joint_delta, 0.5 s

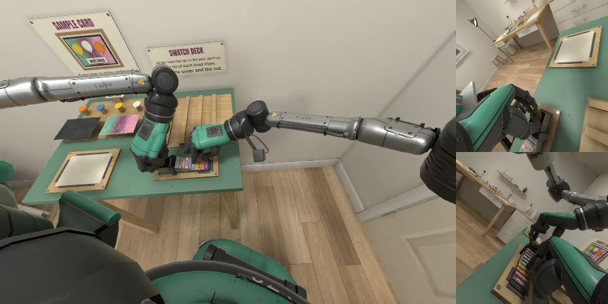R joints 90 1 -108 75 -17 43 84, 333 242 834, -27 43 -86, -47 72 51, 0, tips 21 44 80, 17 49 125, 6 44 74, -10 40 66, -22 39 60. L joints 99 79 -101 126 -77 111 35, 287 325 862, 1 0 -100, 97 -26 0, 22, tips 14 -29 124, 24 -65 125, 6 -66 125, -10 -43 56, -22 -41 51. Torso joints 208. Base. Head 23 47. Camera 144 30 1244, 50 27 -82, 38 -92 -7

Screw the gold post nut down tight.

R497498498498500499498500t500500500i498508501m500500500r500500500l500499499 L471676530456676257913505t501503500i500497500m500499500r500502504l500501503 B500500500
